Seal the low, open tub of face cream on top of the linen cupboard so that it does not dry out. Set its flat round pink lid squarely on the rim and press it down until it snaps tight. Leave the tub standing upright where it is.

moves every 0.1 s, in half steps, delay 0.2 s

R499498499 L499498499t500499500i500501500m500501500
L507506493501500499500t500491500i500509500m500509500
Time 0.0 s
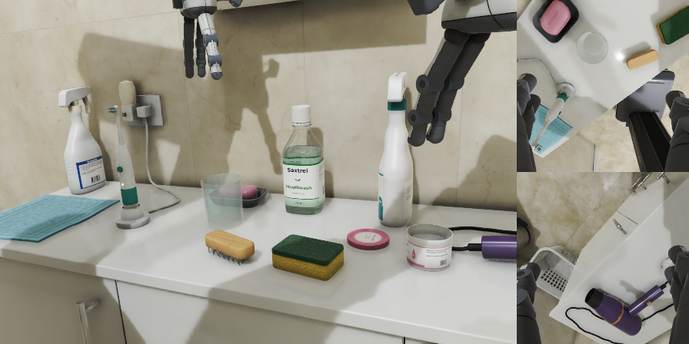C515 R546520336500600500465500594126t500425646i512574647m488574647e524462323 L477505439499600499534500406126t500575645i512426647m488426647e460449422

L521518484503500495500t500488500i500512500m500512500
L540534475506502489500t500489500i500511500m500511500
L553548466506504486500t500492500i500511500m500511500
L562556461508504485500t500493500i500511500m500511500
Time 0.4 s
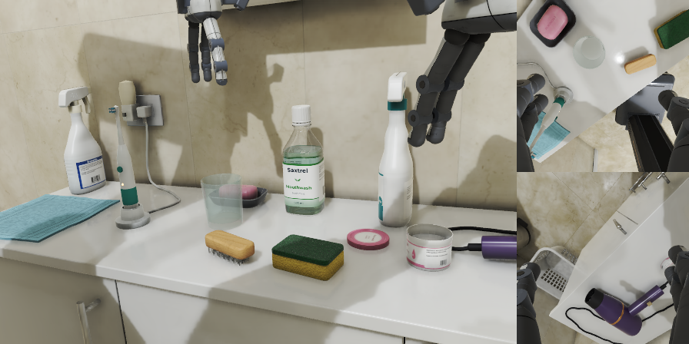C515 R546521336500600499465500594126t500425646i512574647m488574647e525462324 L481509437503600502534500406109t500564646i512437647m488437647e462453418

L564560461509502484500t500494500i500510500m500510500
L567560461508502482500t500494500i500504500m500504500
L567560464508504482500t500494500i500503500m500503500
L567562467508504482500t500501500i500504500m500504500
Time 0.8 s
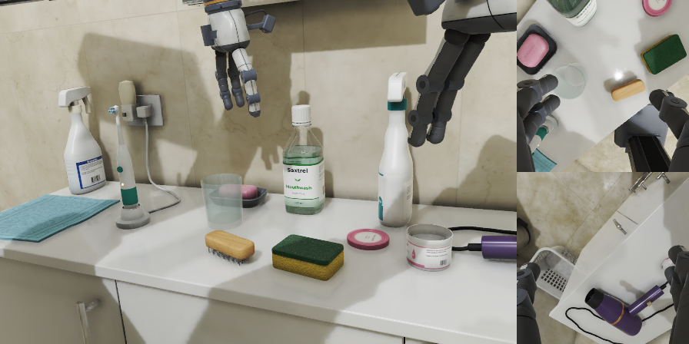C515 R546521336500600499465500594126t500425646i512574647m488574647e524462324 L496522429515599507532502405091t500556646i512448647m488448647e468464408

L568562468508504482500t500490501i500513500m500513500
L568562471508504482500t500498500i500501500m500501500
L567562472508504482500t500488500i500506500m500506500
L566564475508504482500t500502499i500494500m500494500
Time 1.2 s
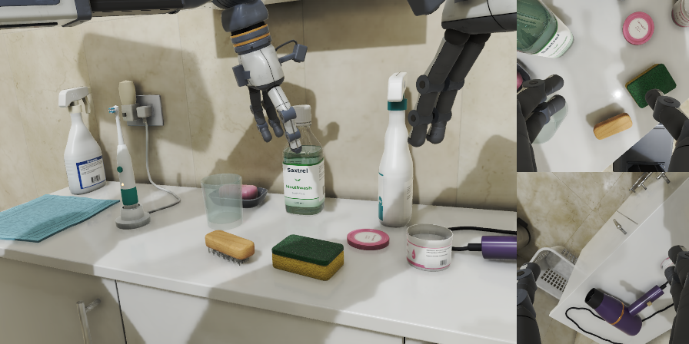C515 R546521336500600499465500594126t500425646i512574647m488574647e525462324 L511537422527596512530504405077t500549647i512456647m488456647e474477400

L568564480510504481500
L566564481509504484500t500505499
L563560481508504485500
L552548486506502486500
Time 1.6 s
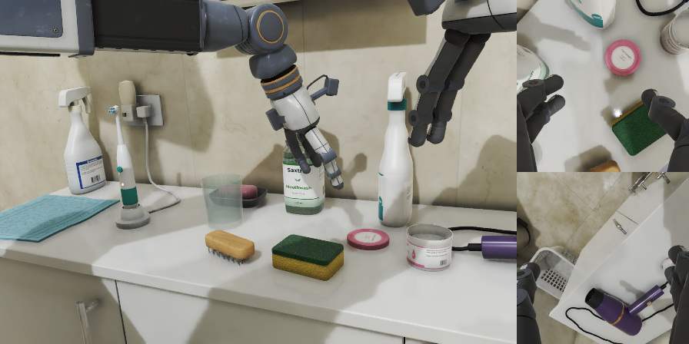C515 R546521336500600499465500594126t500425646i512574647m488574647e525462324 L526551417539590517527507404083t500551646i512451647m488451647e481492395

L536534489503502489500
L520518493502502493500
hold
L499498499
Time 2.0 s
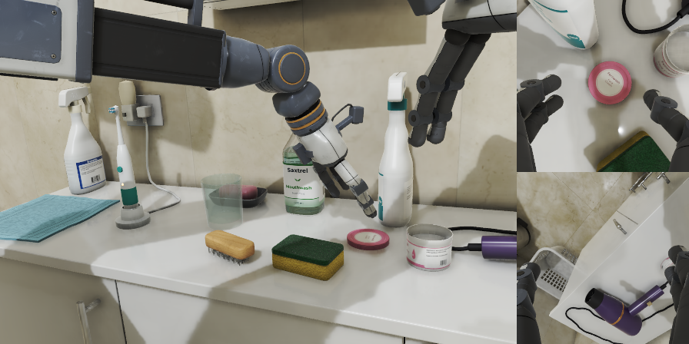C515 R546521336500600499465500594126t500425646i512574647m488574647e525462324 L535560415546587519526508404084t500551645i512450647m488450647e486501392

hold
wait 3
L497494500
hold
L499494499
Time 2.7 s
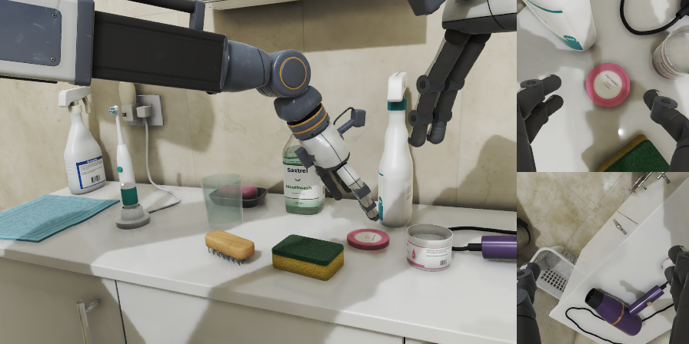C515 R546521336500600499465500594126t500425646i512574647m488574647e525462324 L535560415546587519526508404084t500551645i512450647m488450647e485501392

hold
hold
L506512497
L514528498
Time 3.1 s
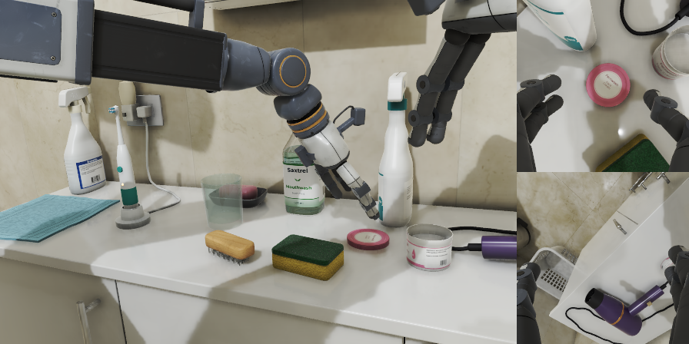C515 R546521336500600499465500594126t500425646i512574647m488574647e525462324 L535559415546587519526508404084t500551645i512450647m488450647e485501392

L521542500501500499500
L523550501
L517546501
L510536502
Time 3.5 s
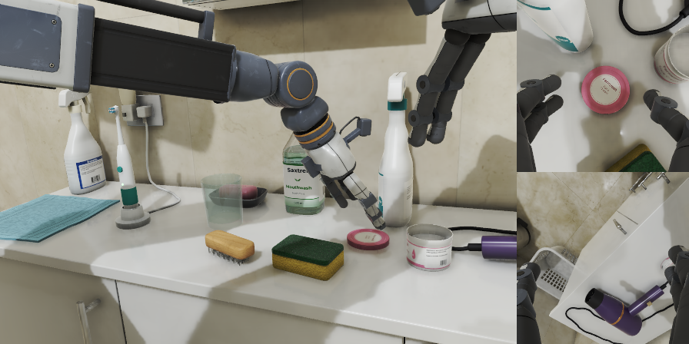C515 R546521336500600500465500594126t500425646i512574647m488574647e525462324 L539567415547586520526508404084t500551645i512450647m488450647e490508392

L504524502
L500518500
hold
hold
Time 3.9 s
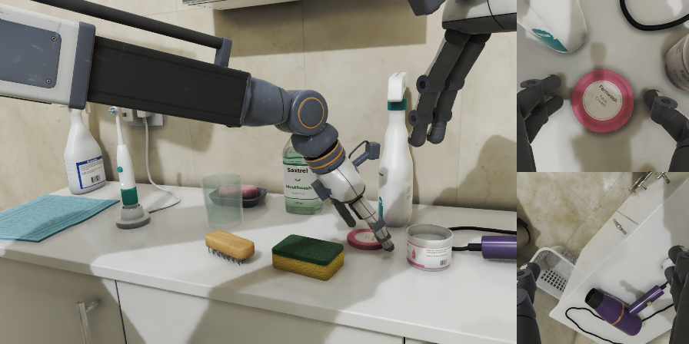C515 R546521336500600499465500594126t500425646i512574647m488574647e525462324 L541574416547586520526508404084t500551645i512450647m488450647e491514393

L497504500
hold
hold
L497500500
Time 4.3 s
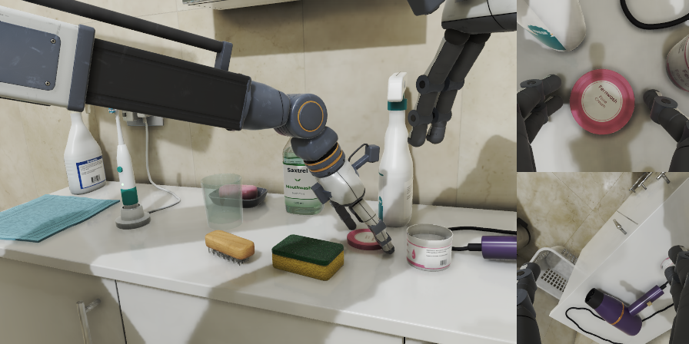C515 R546521336500600500465500594126t500425646i512574647m488574647e525462324 L541575416547586519526507404084t500551645i512450647m488450647e491514393

Lt500493501i500503500m500503500
Lt500485501i500511500m500511500
hold
L497500500t500489500i500511500m500511500
Lt500505500i500500499m500500499
Lt500502499i500500499m500503499
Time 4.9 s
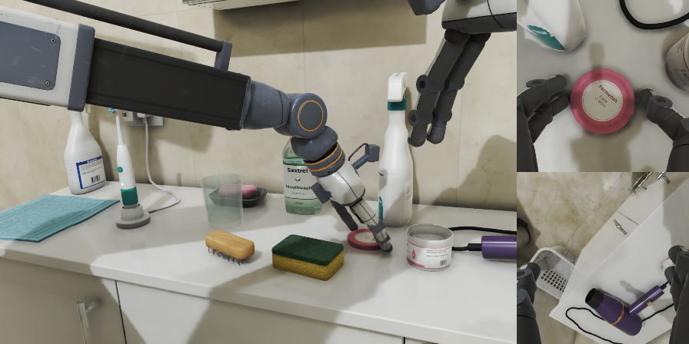C515 R546520336500600500465500594126t500425646i512574647m488574647e525462324 L541574415547586519526507404067t500543646i512459647m488458647e491514393

L497496500
L499478499t500497500i500503500m500506500
L499452499t500496500m500504500
L499424493500502500500i500503500
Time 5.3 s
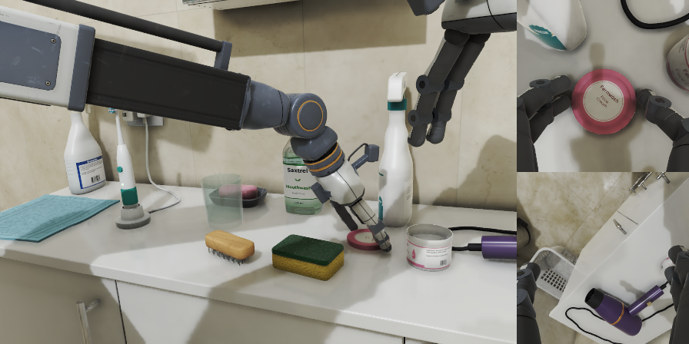C515 R546521336500600499465500594126t500425646i512574647m488574647e525462324 L541574416547586519526507404068t500545645i512460646m488459646e491512393

L502408482500504500500t500496500i500503500m500504500
L511416458m500505500
L519434434500504500500
L526458418500504500500t500496500m500506500
